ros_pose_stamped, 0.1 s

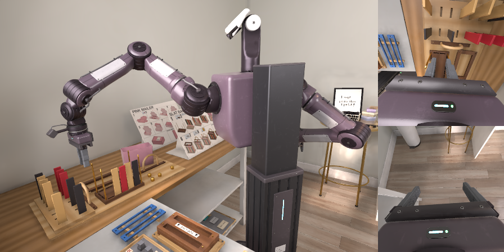R 322 -477 -5, 40 -55 -73, -81 -59 0, 110. L 161 661 192, 0 -1 -100, 88 47 0, 24. Base. Camera -721 499 542, 92 -28 -27, -31 -95 -6
right_pose: {position: {x: 0.3223, y: -0.4772, z: -0.0051}, orientation: {x: 0.829, y: -0.422, z: 0.328, w: 0.167}}
right_gripper: {position: 0.1100}
left_pose: {position: {x: 0.1609, y: 0.6613, z: 0.1924}, orientation: {x: 0.513, y: 0.858, z: -0.002, w: 0.003}}
left_gripper: {position: 0.0239}
base: {forward: 0.0000, left: 0.0000, turn_left: 0.000}

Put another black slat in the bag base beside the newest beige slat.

right_pose: {position: {x: 0.3223, y: -0.4772, z: -0.0052}, orientation: {x: 0.829, y: -0.422, z: 0.328, w: 0.167}}
left_pose: {position: {x: 0.1586, y: 0.7065, z: 0.1829}, orientation: {x: 0.513, y: 0.859, z: 0.001, w: 0.002}}
base: {forward: 0.0001, left: -0.0001, turn_left: 0.000}
